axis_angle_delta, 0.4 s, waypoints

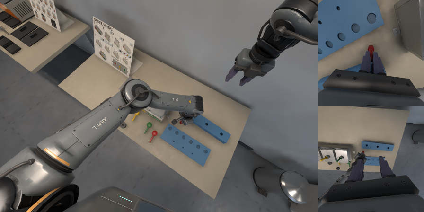R 570 -180 459, 1 0 -100, -2 -100 0, 46. L 462 -68 72, 1 0 -100, 79 61 1, 10. Base. Head 19 69. Camera 213 18 868, 34 12 -93, 32 -95 0

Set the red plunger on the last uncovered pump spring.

left position: 0.9 1.5 8.2; rotation: -0.72 0.68 0.09 0.4; gripper: 0.6
base: 0.0 0.0 0.0
head: -0.1 -0.1
